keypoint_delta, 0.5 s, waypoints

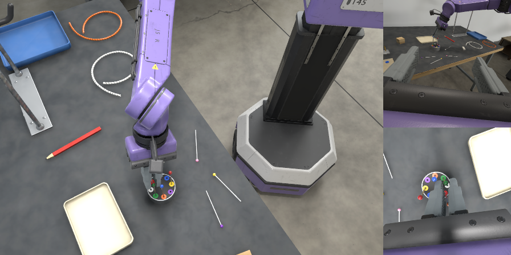R -83 680 268, -5 94 -34, -92 -18 -34, 12. L 468 512 281, -99 7 10, 10 1 100, 94. Camera 785, 1 86 51, 100 -1 0

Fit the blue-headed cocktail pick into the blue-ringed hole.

R502478507499501501498501503 L500500500
